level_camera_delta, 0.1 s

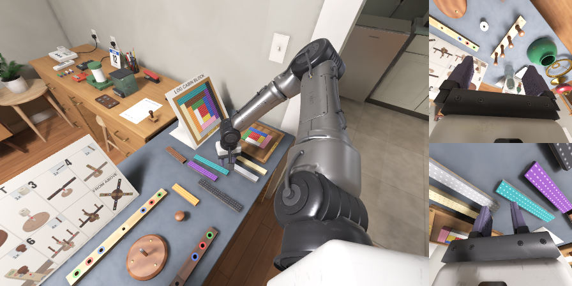R 56 643 496, 0 100 0, -98 0 -20, 37. L -321 376 -59, 0 100 0, -19 0 -98, 94. Base. Head -79 47. Camera 711, 0 73 68, 100 0 0

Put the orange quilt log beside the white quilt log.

R445500460499474500500 L500500500 B500500500
